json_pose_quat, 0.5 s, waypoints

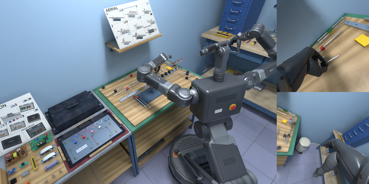R 359 -358 1125, 10 -1 -99, 99 -10 10, 96, tips 15 -12 123, 21 106 124, 4 106 125, -13 107 122, -28 104 102. L 638 178 864, 0 0 -100, -96 -27 0, 4, tips 15 -33 124, 16 -61 125, 7 -44 65, -10 -41 57, -21 -40 52. Base. Camera -572 654 1739, 73 -17 -66, -28 -96 -6
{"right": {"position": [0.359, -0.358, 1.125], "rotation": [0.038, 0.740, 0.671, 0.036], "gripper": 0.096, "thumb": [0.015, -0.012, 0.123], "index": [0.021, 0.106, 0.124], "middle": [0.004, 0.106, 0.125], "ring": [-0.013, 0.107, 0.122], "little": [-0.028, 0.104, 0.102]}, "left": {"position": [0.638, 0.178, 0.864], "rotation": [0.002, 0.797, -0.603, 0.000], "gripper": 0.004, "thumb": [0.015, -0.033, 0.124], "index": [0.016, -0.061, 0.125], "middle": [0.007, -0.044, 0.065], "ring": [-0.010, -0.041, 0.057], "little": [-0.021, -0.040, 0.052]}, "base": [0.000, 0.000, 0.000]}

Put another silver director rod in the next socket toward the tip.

{"right": {"position": [0.360, -0.358, 1.125], "rotation": [0.039, 0.743, 0.667, 0.035]}, "left": {"position": [0.629, 0.161, 0.890], "rotation": [0.005, 0.692, -0.722, 0.001], "gripper": 0.000, "thumb": [0.016, -0.046, 0.120], "index": [0.017, -0.050, 0.121], "middle": [0.007, -0.045, 0.063], "ring": [-0.010, -0.043, 0.056], "little": [-0.022, -0.042, 0.051]}}
